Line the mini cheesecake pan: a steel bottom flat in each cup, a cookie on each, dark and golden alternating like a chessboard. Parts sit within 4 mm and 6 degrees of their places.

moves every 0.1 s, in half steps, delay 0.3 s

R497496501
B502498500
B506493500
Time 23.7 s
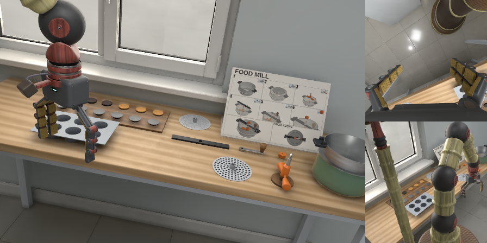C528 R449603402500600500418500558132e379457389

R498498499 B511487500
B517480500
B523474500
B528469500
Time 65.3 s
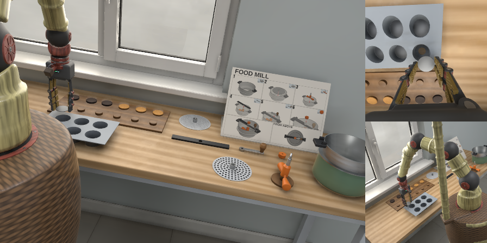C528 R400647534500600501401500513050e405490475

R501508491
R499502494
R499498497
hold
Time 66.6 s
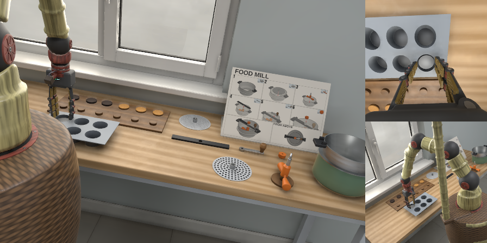C528 R402651530500600500401500513059e406491476

R499494497
R499486504
R498480513
R496478534
R494480554
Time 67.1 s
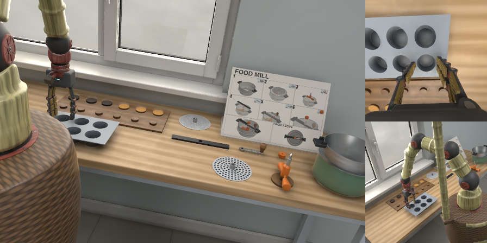C528 R402650530500600500401500513063e406491475

R490484578
R488492591
R487494596
R489496597
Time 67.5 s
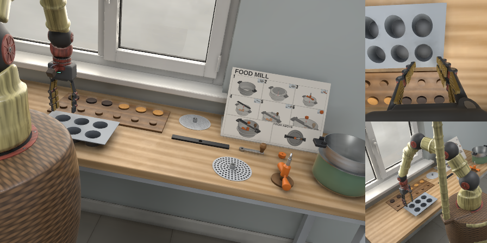C528 R401647539500600499401500513063e406491477

R489494597
R487496596
R486498597
R489504594
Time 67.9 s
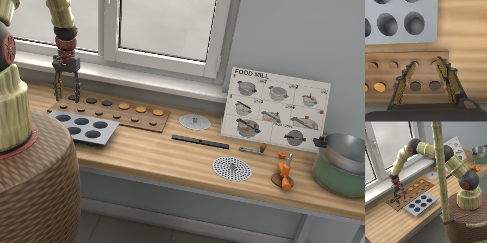C528 R398646564500600499401501513063e404505487

R490512581
R491520562504500501500
R495522535
R499520516
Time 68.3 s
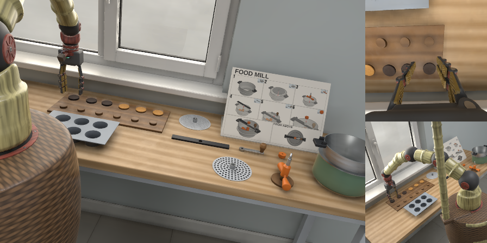C528 R395647582500600499401501513063e403517494

R501510503
R501504498
hold
hold
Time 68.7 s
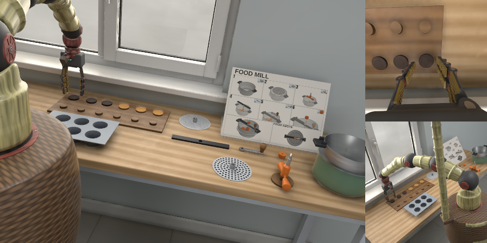C528 R394653590500600500401500513063e403531498

hold
hold
R500508493
R500518490
R500518490
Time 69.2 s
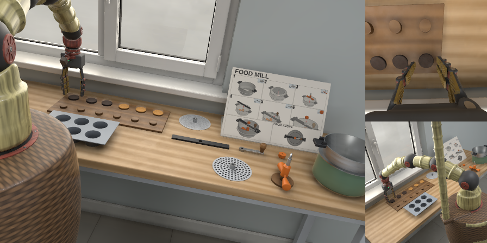C528 R394653590500600500401500513063e403531498

R501506496
R501500496
R501496496
hold
